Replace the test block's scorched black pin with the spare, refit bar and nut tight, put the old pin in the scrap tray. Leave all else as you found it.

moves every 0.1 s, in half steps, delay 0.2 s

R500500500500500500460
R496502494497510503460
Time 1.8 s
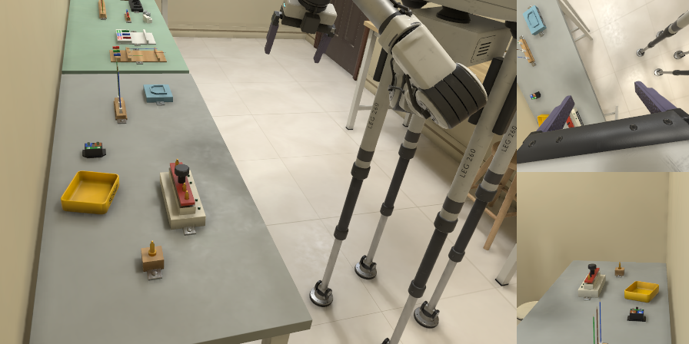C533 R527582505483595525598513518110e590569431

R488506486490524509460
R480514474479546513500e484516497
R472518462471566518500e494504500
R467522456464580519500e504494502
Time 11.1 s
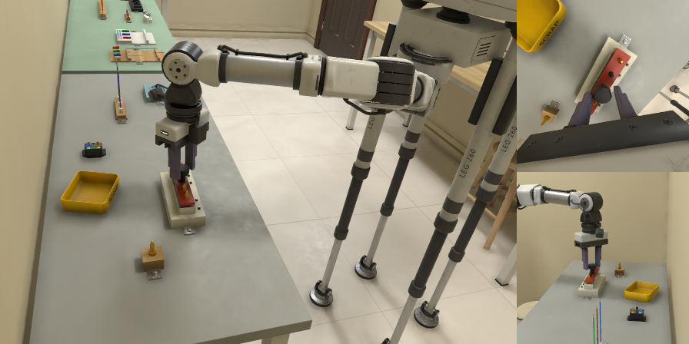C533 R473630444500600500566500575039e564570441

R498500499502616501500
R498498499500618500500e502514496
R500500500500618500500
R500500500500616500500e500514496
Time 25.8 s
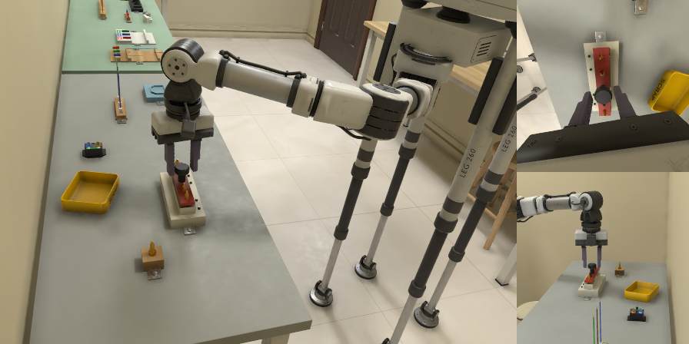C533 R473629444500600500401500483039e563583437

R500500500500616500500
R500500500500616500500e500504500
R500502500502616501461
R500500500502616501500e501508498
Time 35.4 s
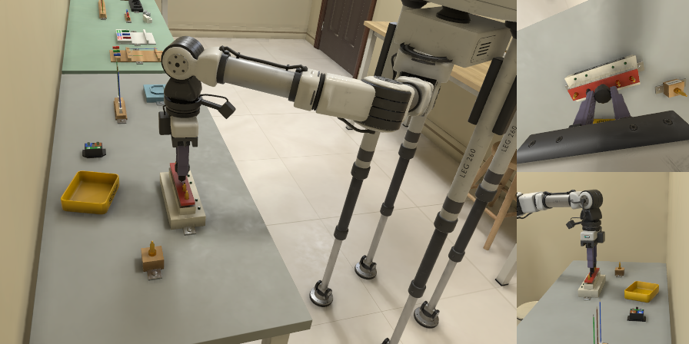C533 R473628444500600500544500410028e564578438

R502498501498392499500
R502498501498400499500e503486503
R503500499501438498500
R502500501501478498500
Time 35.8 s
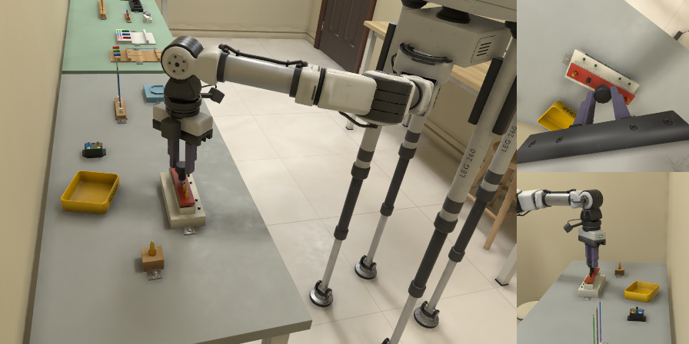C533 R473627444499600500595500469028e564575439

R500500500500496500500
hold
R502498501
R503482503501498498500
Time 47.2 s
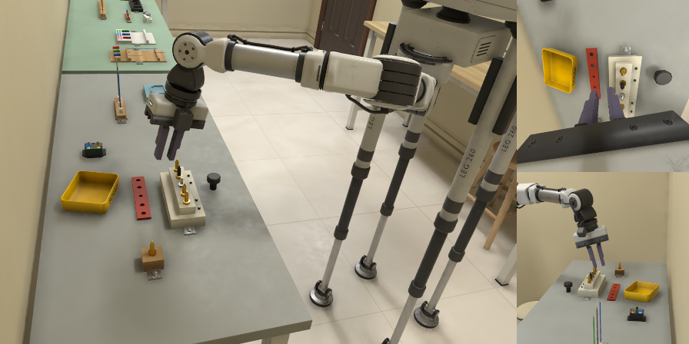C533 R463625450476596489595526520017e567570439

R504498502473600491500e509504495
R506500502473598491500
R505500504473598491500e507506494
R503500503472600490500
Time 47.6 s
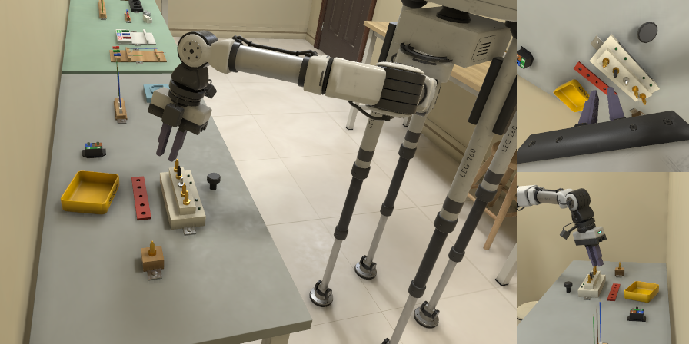C533 R464624450474596489587518454017e569572438

R504500502472600490500e506502496
R506500502472598490500
R506498502472598490500e508498497
R506500502470598489500
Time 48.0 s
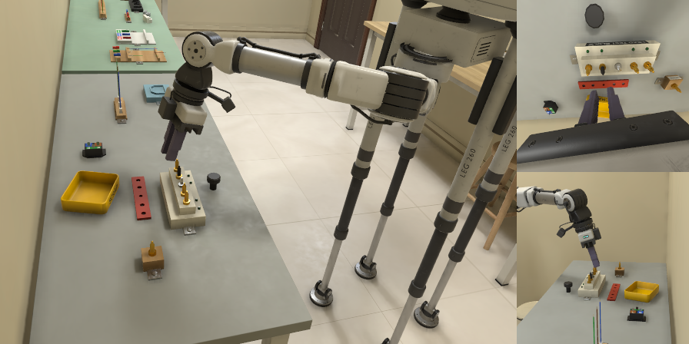C533 R465624450473595488532497405017e570573436

R504500502470598489500
R504500502470598489500e509502495
R506500502468598489500
R506500502468598489500e508500497
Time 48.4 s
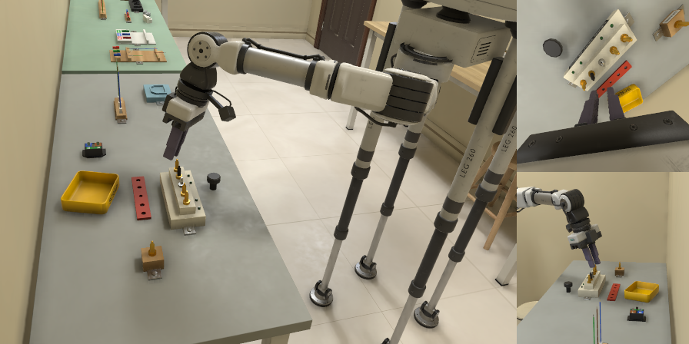C533 R466624451470595487452473416017e572573435

R504502502468596489500
R504502502468596489500e508500497
R506502502466598488500
R506502502466598488500e510500496
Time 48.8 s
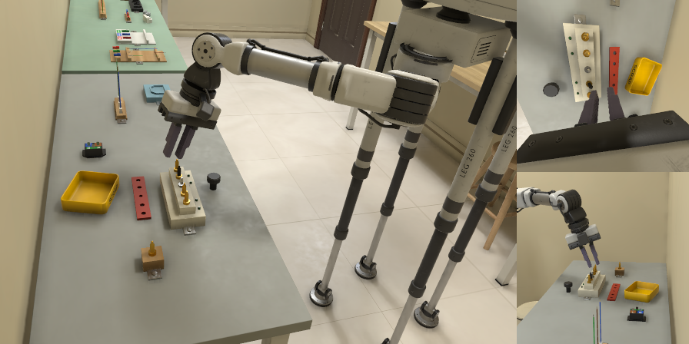C533 R467625451468594486409466477017e573574435

R506502502466596488500
R506502502466594488500e508498497
R504504502466594488500
R503504503468584489500
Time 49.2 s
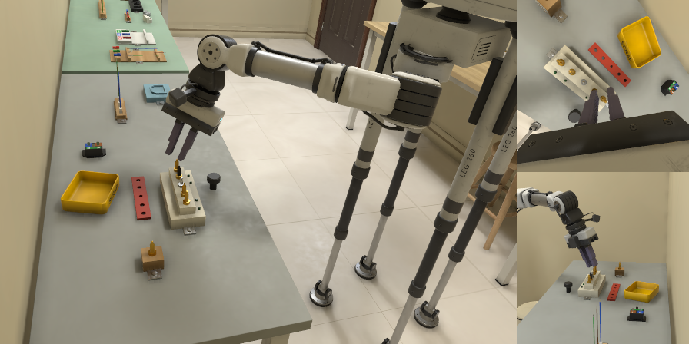C533 R468625452466593485417478551017e575574434

R503506503473570491500e507496499
R502506501482548492500
R502506501489526495500
R500504500496512498500
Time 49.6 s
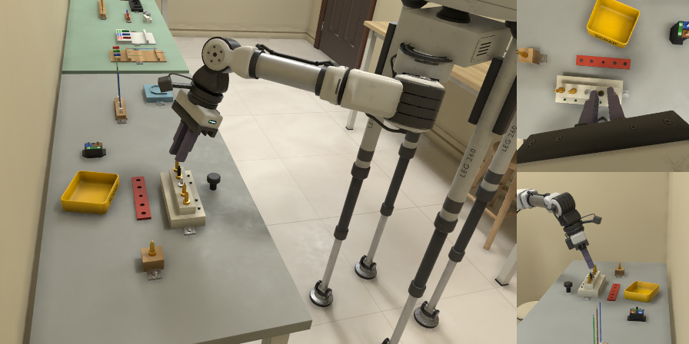C533 R469626452465592484453498588017e576574433

R500502500498506499500
hold
hold
hold
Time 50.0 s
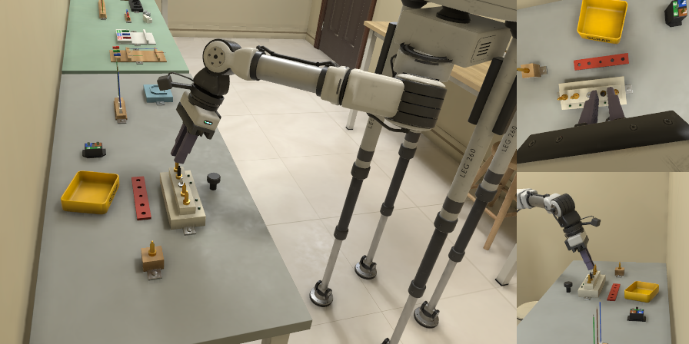C533 R469627452464592484459500591017e576574433

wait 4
R503514497
R506526496
R504532495
R502530496
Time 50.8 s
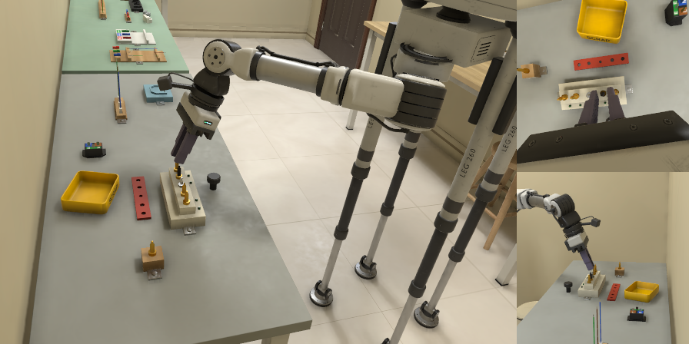C533 R470629452465592484459500591017e577575433

R502526501
R502520501
R500512500
hold
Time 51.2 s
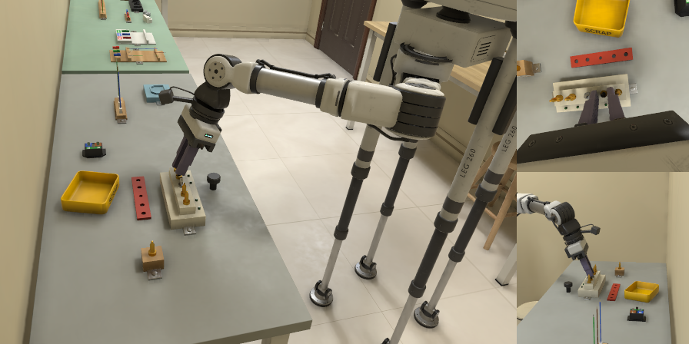C533 R470635452465592484459500591017e577578432

R500502500
R500500500500500500483
hold
hold
hold
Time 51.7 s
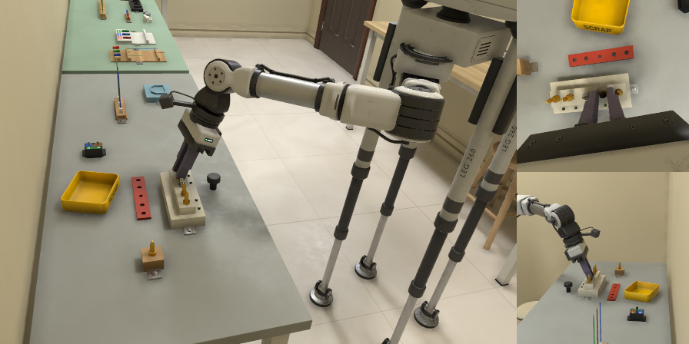C533 R470636451465592484459500591017e577579432

hold
hold
hold
hold
R500482500
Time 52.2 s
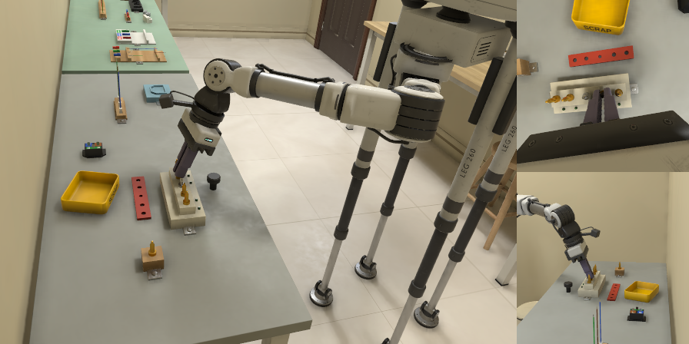C533 R470636451465592484459500591007e577579432

R501460498e505476504
R511438494e516466504
R527432487500496500500e530466500
R558452475500490500500e558472490
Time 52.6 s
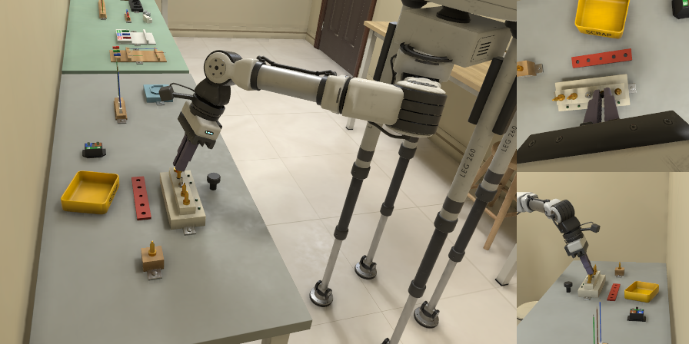C533 R472626451464592483459500591007e578575432

R587480463500484500500e585480484
R592508461500484500500e588494483
R577530467501486498500e573506485
R551560478501490498500e547520487
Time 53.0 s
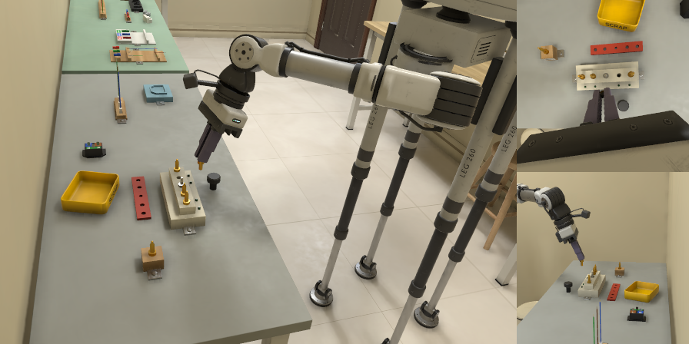C533 R487622444466592480450500587007e594570429

R526582489e523536486
R510576496e506534490
R504558500e500524494
R502536501
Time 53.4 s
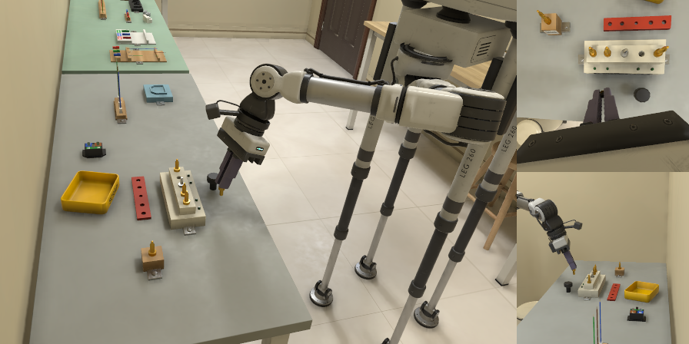C533 R494637441467592479447500584007e600576427

R499520502
R498510499
R500504500500500500517
hold
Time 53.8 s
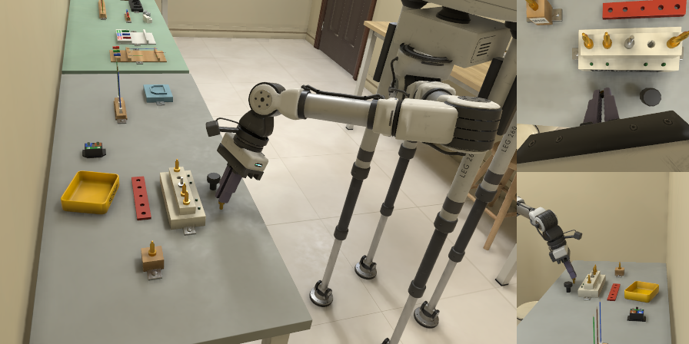C533 R494643441467592479447500585007e600579426

R500500500
hold
hold
hold
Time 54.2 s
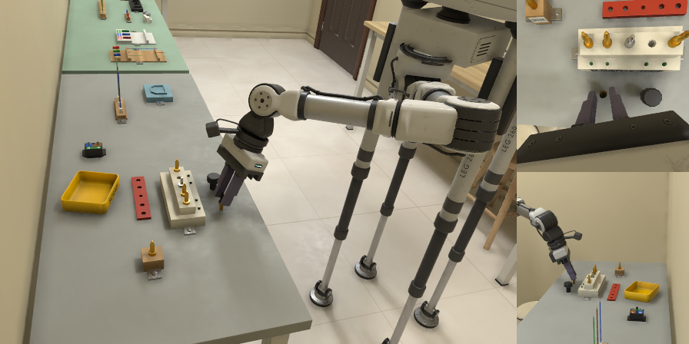C533 R494643441467592479447500585024e600579426

hold
hold
hold
R500478500
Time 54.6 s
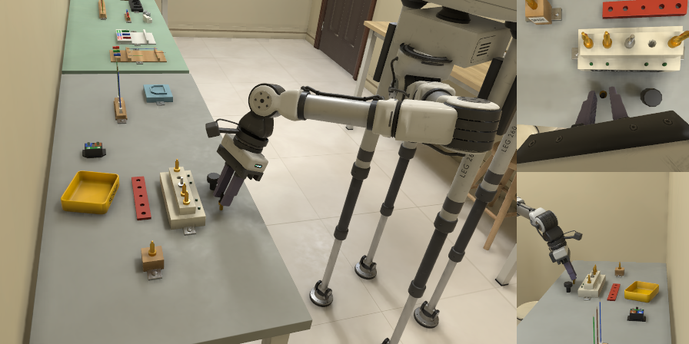C533 R494643441467592479447500585024e600579426

R499452497500500500505
R492424488500498500500e501466509
R482414471500496500500e494464510
R461436442500496500500e477480508
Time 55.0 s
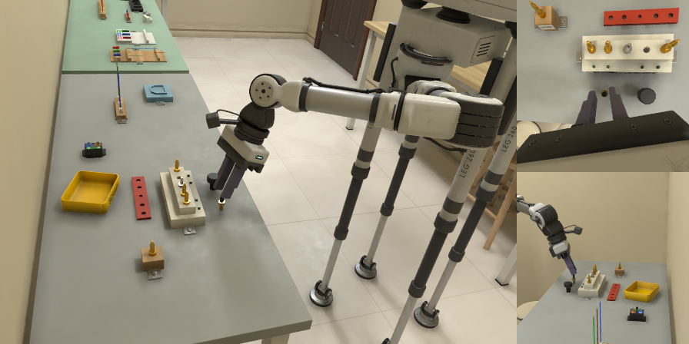C533 R494633440467592479446500584029e600575427

R444470416500494500500e459502504
R433492400500492500500e444516505
R431498395500492500500e434520507
R431500395499492502500e428522511
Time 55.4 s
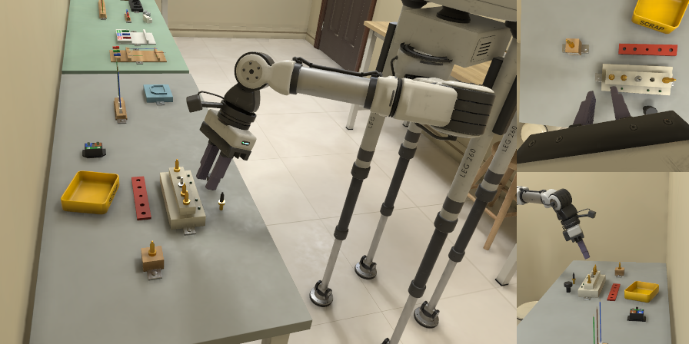C533 R481624421469592478442500581029e592574429

R434506399497490501500e424524516
R446520417497492501500e433528515
R461532438e450530511
R478534465497498501500e472526505
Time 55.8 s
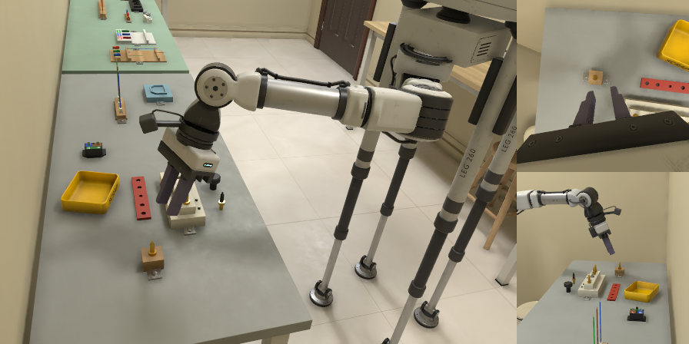C533 R469626403470592476438500578029e576579432

R490528487e487516501
R497516497e498506499
R499508497
hold
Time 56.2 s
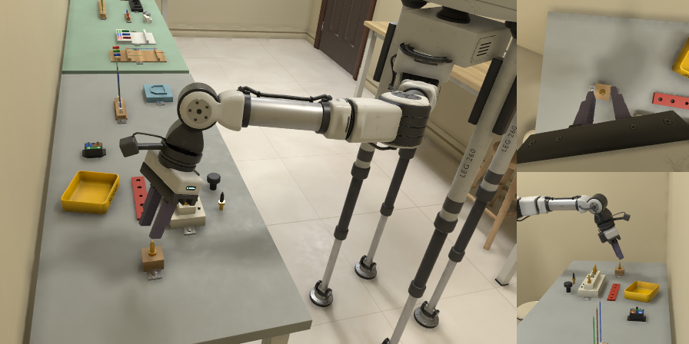C533 R466631398470592475437500578029e573583433

hold
hold
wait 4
R503512497502500501493
R506524496
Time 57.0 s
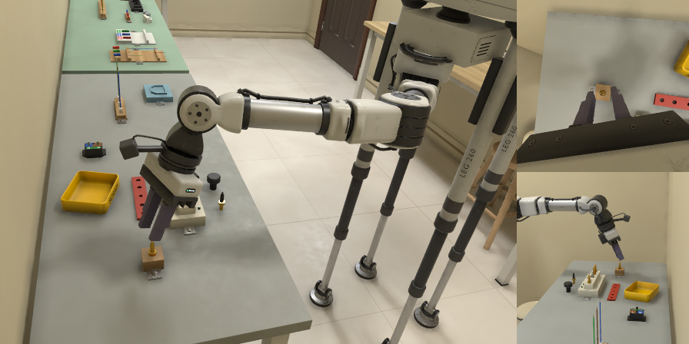C533 R466632398470592475437500578029e573583432

R504532495
R502532496
R503526499
R502520501
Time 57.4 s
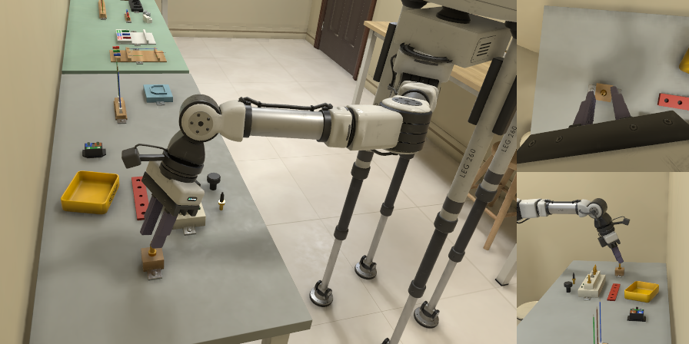C533 R467638397469592475437500578022e574587431

R500510500
R500504500
R500502500
R500502500500498500478
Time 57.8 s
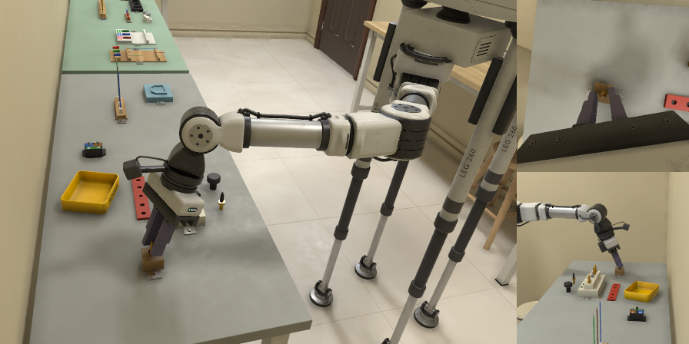C533 R467640397469592475437500578022e574588431

hold
hold
hold
hold
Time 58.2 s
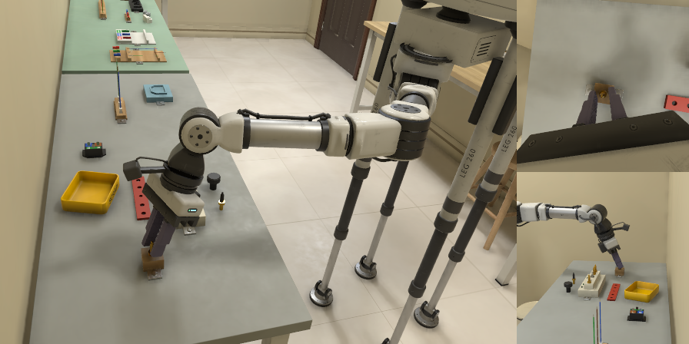C533 R467641397470592475436500577019e574588431

hold
hold
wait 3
R500480500
R500456500e500474504
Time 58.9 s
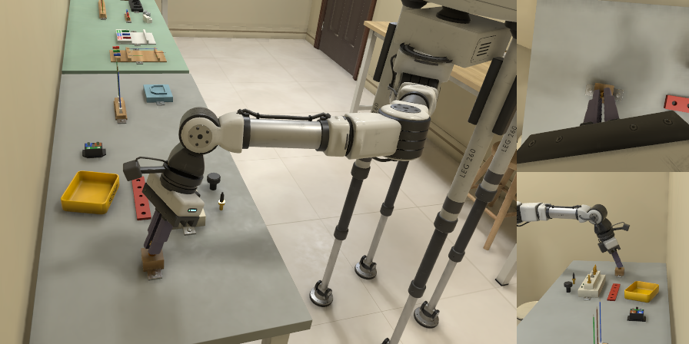C533 R467641397470592475436500577006e574588431

R501430509500502500500e500460506
R502418527500504500500e506456507
R503426560500508500500e514460504
R505446591501514498500e521462502
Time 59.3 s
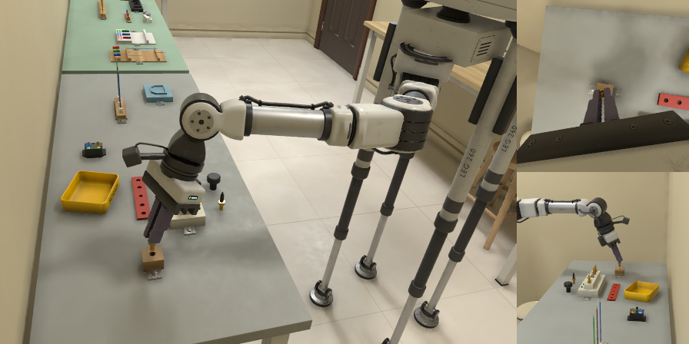C533 R467627400469592476437500578006e574581432

R505470613501516498500
R505490622501516498500
R506500624500518500500e511486500
R507502622500518500500e505482504
